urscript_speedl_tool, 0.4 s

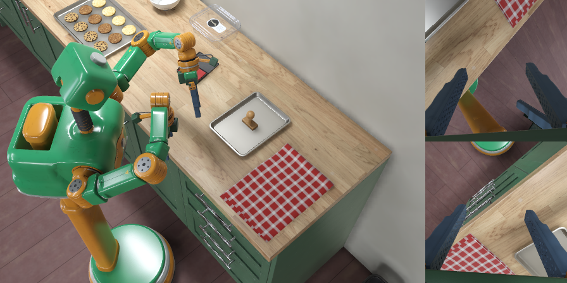R -174 1332 881, 0 100 0, 8 0 100, 80. L -78 1299 1003, 15 85 -51, 5 -52 -85, 80. Camera 2439, -2 83 56, 100 2 0

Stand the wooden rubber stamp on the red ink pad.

speedl(in_tool([0.000, 0.000, 0.000, 0.00, 0.00, 0.00]), a=5) # right
rq_move(0) # right
speedl(in_tool([0.101, -0.118, -0.112, 0.96, 0.52, 0.01]), a=5) # left
rq_move(0) # left
